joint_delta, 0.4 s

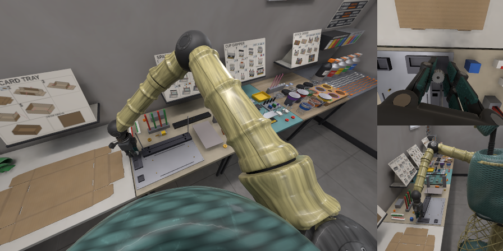R joints 111 -9 50 98 110 47 3, 580 247 68, 0 0 -100, 100 -3 0, 25. Torso joints 774. Base. Head -11 48. Camera 128 -15 761, 65 -13 -75, -19 -98 0

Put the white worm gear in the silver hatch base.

R499492489498503488500489 T498
